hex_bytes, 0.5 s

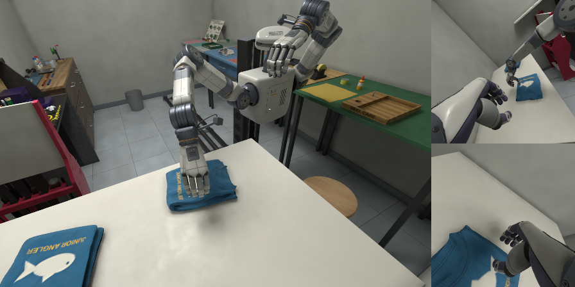R -67 485 456, -1 100 2, 27 2 -96, 45, tips 15 17 124, 21 77 125, 4 77 125, -13 77 121, -28 79 109. L 193 218 699, -18 97 -18, 74 25 63, 22, tips 15 -28 124, 21 -66 125, 4 -65 125, -13 -67 121, -28 -68 109. Base. Camera 1362, -3 58 81, 100 5 0

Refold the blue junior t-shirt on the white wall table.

87883F9588987F882E88B800800800800800800800800800800800800800800800800800800800800800C2F800800800800800800800800800800800800800800800800800800
